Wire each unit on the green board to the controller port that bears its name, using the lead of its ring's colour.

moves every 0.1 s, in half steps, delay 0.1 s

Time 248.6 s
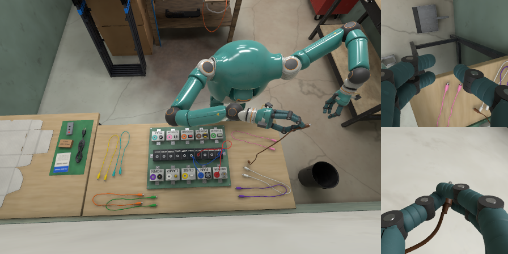C568 R588653313589474463489408538000t500493644i512499644m488514648e471701349 L683724362502594467487467406021t500519646i512482647m488482647e699673454

R458544499482496527500t500518490i500490494m500479491
R458542499483496525500t500519489i500489494m500478490
R453542499481498525500
R447550499478494528500t500516491i500491495m500480491e478436560
R443554500476492531500t500518489i500490494m500478490e479460551
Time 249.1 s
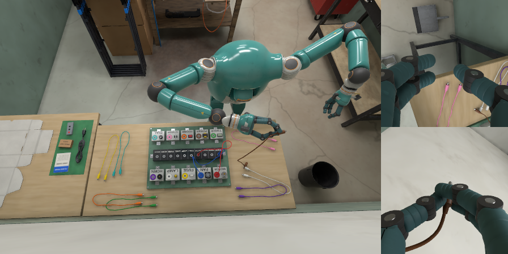C568 R576667313594491468511417555000t500494643i512498643m488514648e456677368 L684724362502594467487467406021t500519646i512482647m488482647e699673454

R439560499477492533500
R424568500471488539500
R405580500461482547500t500518490
R394588499457476548500
R392590498459470547500
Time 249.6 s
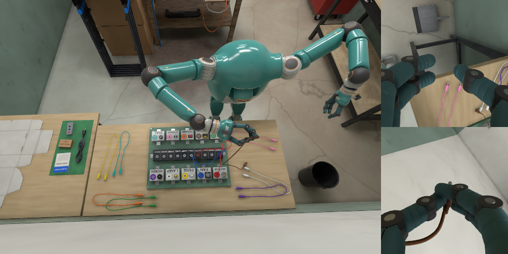C568 R555685313596516478527444578000t500494643i512498643m488514648e449671381 L684724362502594467487467406021t500519646i512482647m488482647e699673454

R392588498459466547500
R392586500458464545500
R392588500459460543500
R397590500463456540500e501508491
R401592499464452537500e507504483
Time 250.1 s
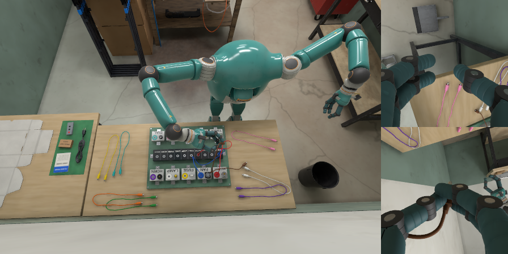C568 R525710314587550494513490599000t500494643i512498643m488514648e445675385 L684724362502594467487467406021t500519646i512482647m488482647e699673454

R405594500465450535500
R413602499469446533500
R426610499473444532500
R445606499477448526500
R460596499482456521500e518512465
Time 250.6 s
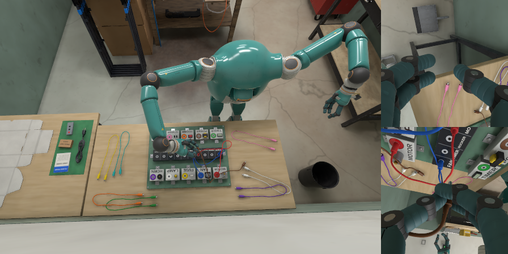C568 R499738314565575511464517592000t500494643i512498643m488514648e447679379 L683724362502594467487467406021t500519646i512482647m488482647e699673454

R477580499488470515500t500517491i500491495m500479491e513514470
R490562501494486508500e507514483
R496550501
R500542500t500511494i500495497m500483493
R502524499t500506497i500499499m500487495
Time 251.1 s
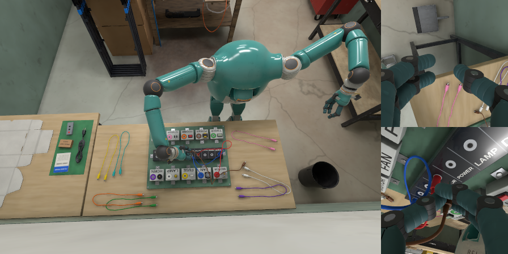C568 R493759314552583518441520579000t500494643i512498643m488514648e450683372 L684724362502594467487468406021t500519646i512482647m488482647e699673454

R500510500
Ri500498499
hold
hold
R501504497501500497500
R502512493503500497500
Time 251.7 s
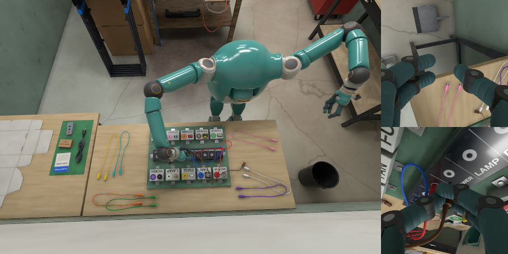C568 R493763314552583517442520579000t500493644i512499644m488514648e450684371 L684724362502594467487467406021t500519646i512482647m488482647e699673454

R503516495
R501516497502500499500
R500512500
R498510501
R500506500
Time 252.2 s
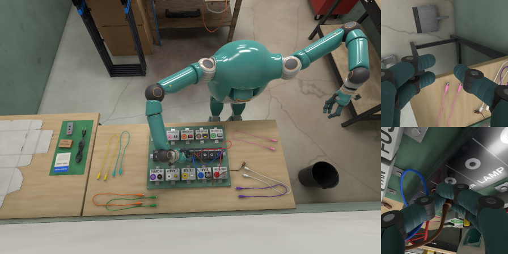C568 R493766313554582519442520579000t500493644i512499644m488514648e452687369 L684724362502594467487468406021t500519646i512482647m488482647e699673454

R500504500t500508497
Rt500511495i500495498m500485494
Rt500513494i500493497m500483493
Rt500516491i500491495m500481491
R501510502t500524485i500485491m500473487
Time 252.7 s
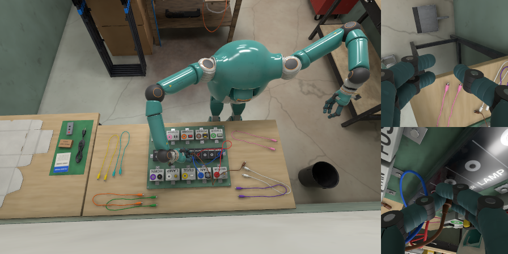C568 R493767313554582519442520579000t500493644i512498644m488514648e452687368 L684724362502594467487467406021t500519646i512482647m488482647e699673454

R501518502t500527482i500483489m500471485
R501524502499500503500t500526483
R501528502
R501526502t500525484m500471485
hold
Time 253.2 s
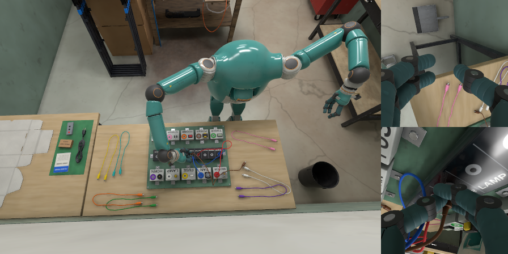C568 R493768313553583518442520579000t500495642i512496643m488514647e452688368 L684724362502594467487467406021t500519646i512482647m488482647e699673454

R501510502
R501498502
R501496502
hold
Rt500522487i500488492m500474487
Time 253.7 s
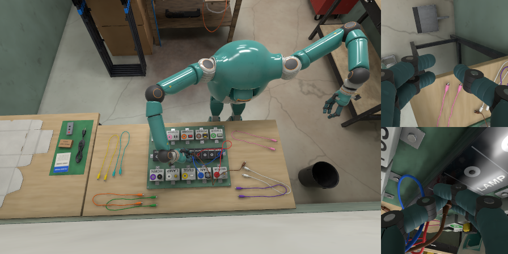C568 R493769313553583519442519579000t500495642i512496643m488514647e452688368 L684725362502594467487468406021t500519646i512482647m488482647e699673454

Rt500516491i500492495m500479490
Rt500513494i500494497m500482493
Rt500506497i500497498m500492497
Rt500500499i500499500m500501500
Rt500499500i500501500m500502500
Rt500498499i500502499m500503499
Rt500497499i500504499m500503499
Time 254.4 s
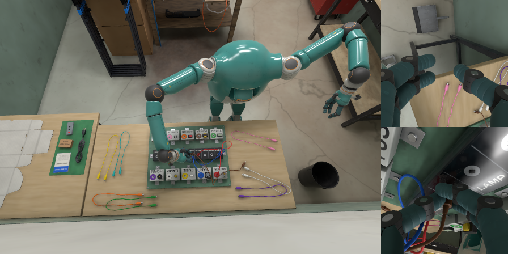C568 R493769313553583518442520579000t500492643i512498644m488516648e452688369 L684724362502594467487467406021t500519646i512482647m488482647e699673454

Rt500493501i500514502m500505499
Rt500492502i500516503m500502499
Rt500493503i500514504m500499500
Rt500495502i500509502m500498500
hold
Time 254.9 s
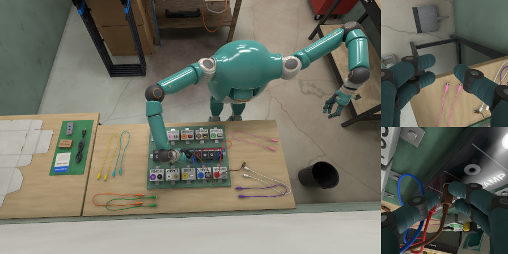C568 R493768313553583518442520579015t500484645i512514646m488519647e452687369 L684724362502594467487467406021t500519646i512482647m488482647e699673454

hold
R495480497t500501500i500499500m500499500
R490454495t500506498i500495498m500495498
R487428492t500502500i500498500m500497500
R494412489501500502500t500507498i500495499m500494499e504468511
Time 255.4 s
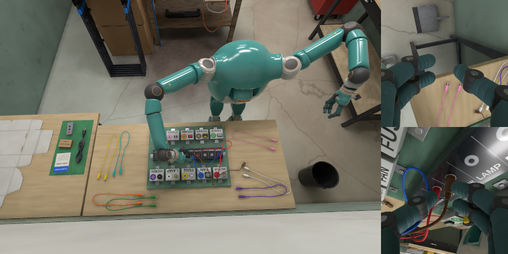C568 R492762313553583518442520579013t500485645i512514646m488516646e451686370 L684724362502594467487467406021t500519646i512482647m488482647e699673454

R535412484496498508500t500498501i500501501m500500501e516458497
R582428479494496515500t500498501
R615454477492494520500
R627476477490492520500
R634488479489492523500e575460448
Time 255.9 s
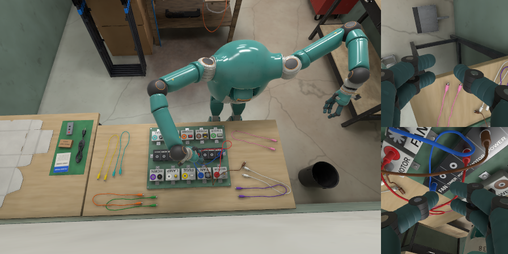C568 R510743308542589515437517576013t500484645i512514646m488514647e457676367 L684724362502594467487468406021t500519646i512482647m488482647e699673454

R634496479487492525500e595456443
R634504479487492525500
R632516480487492525500
R626532480487492525500
R618550480489492525500
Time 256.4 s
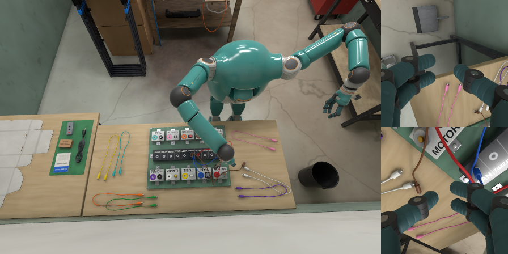C568 R547745302518598507428509569013t500484645i512514646m488515647e484667352 L684724362502594467487467406021t500519646i512482647m488482647e699673454

R604560485492494521500
R589564488493494517500e615528473
R562562490494496513500e585528484
R536554494496496508500
R515552499
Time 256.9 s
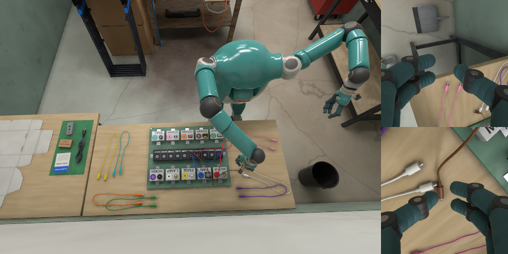C568 R570761298501600501424500565013t500484645i512514646m488515647e516673343 L684724362502594467487467406021t500519646i512482647m488482647e699673454

R504542501498500501500
R502524499
R500508500
R500500500
hold
R500502500
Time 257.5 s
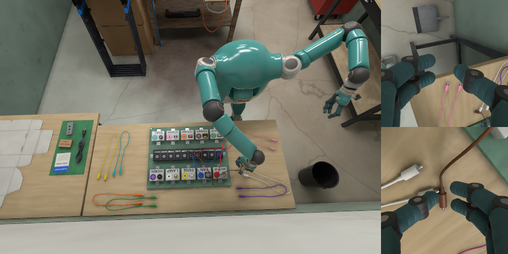C568 R571769298500600501424499564013t500484645i512514646m488515647e519678341 L684724362502594467487467406021t500519646i512482647m488482647e699673454

R502516499
R504530499500502500500
R504538501
R502536499500502500500
R502532499500502500500
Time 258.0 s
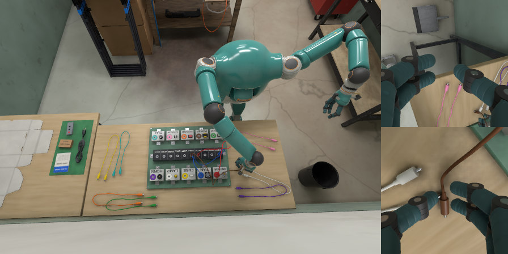C568 R572775298500600501424499565013t500484645i512514646m488515647e521682340 L684724362502594467487467406021t500519646i512482647m488482647e699673454

R500526500
R500522500
R500520500t500504500i500496500m500496500
R500512500t500505500m500495500
Ri500495500
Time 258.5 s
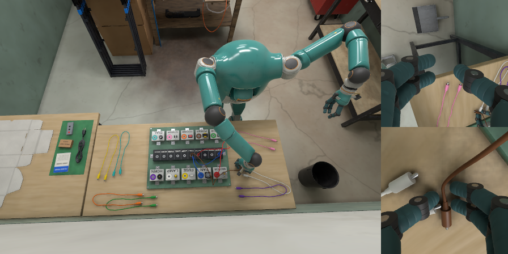C568 R572780298500600500425500566011t500486645i512513647m488514647e522686339 L684724362502594467487467406021t500519646i512482647m488482647e699673454

Rt500505500i500495500m500495500
Rt500505500i500495500m500495500
Rt500505500i500495500m500495500
Rt500506500i500495500m500499500
Ri500495500
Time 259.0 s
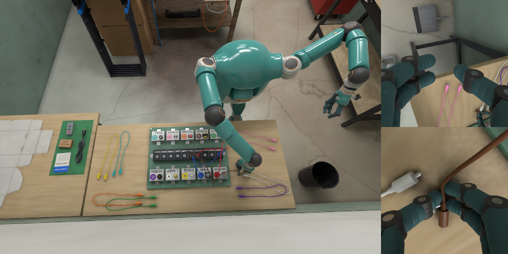C568 R572780297501600500425501566002t500489646i512507647m488508647e522686339 L684724362502594467487468406021t500519646i512482647m488482647e699673454

Rt500507499i500494499
Rt500508499i500494499
Rt500504499i500497499m500498499
Rt500509496i500493497m500493498
R494514506t500515492i500488494m500488495
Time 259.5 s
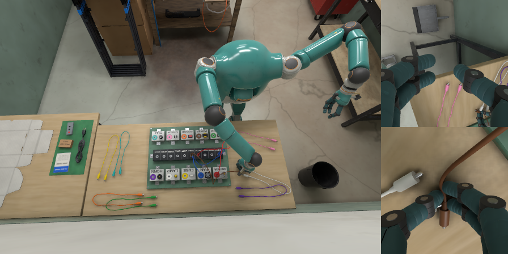C568 R573780297501600499425501566001t500490647i512506648m488510647e522686339 L684724362502594467487467406021t500519646i512482647m488482647e699673454

Rt500519491i500485493m500485494
R494510508503502503500
R496500518503508501500t500518491
R497488530501518502500
R499484534501530502500
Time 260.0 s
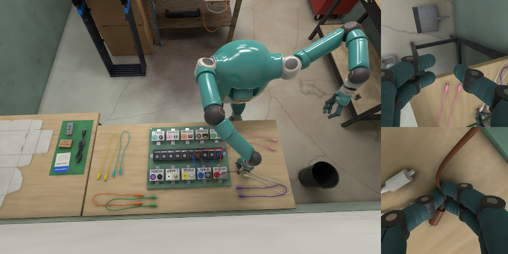C568 R572780300500600500428500569000t500492646i512504647m488506647e521685339 L684724362502594467487468406021t500519646i512482647m488482647e699673454

R501486534500540500500
R501494534500548500500
R502498531500550500500e516468511
R501500534501552502500e517468513
R501500535501554502500e513472513
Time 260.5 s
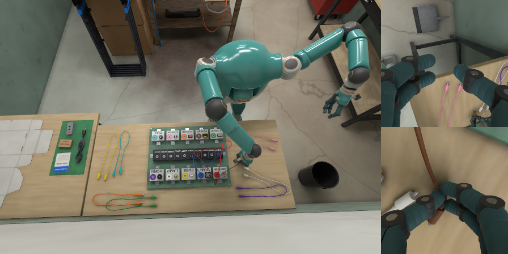C568 R572778309500600500462500593000t500492646i512504647m488506647e522675342 L683724362502594467487468406021t500519646i512482647m488482647e699673454

R501498534500552500500e511468515
R500502532500550500500e517474513
R501502527500546500500e505482509
R501504523500538500500e499494503
R501514515500522500500e499504498
